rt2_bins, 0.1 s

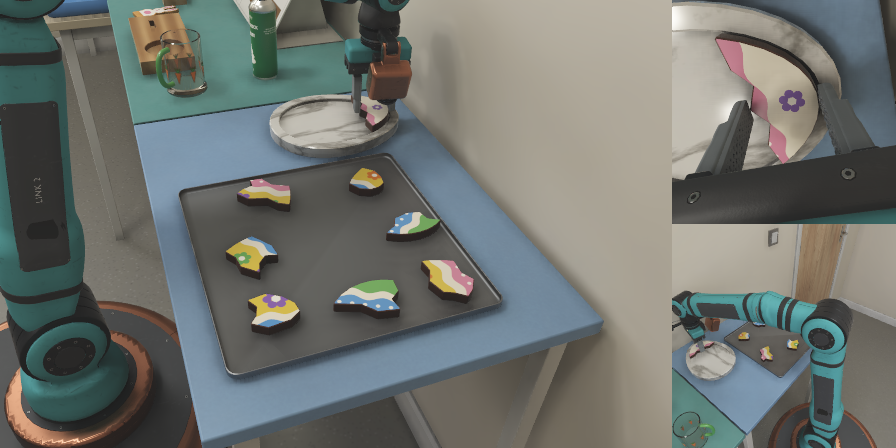R 691 66 42, 0 0 -100, 96 -30 0, 55. Camera 158 -808 589, 36 68 -64, 89 -45 3

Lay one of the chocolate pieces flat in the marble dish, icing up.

0 128 128 128 128 128 128 95
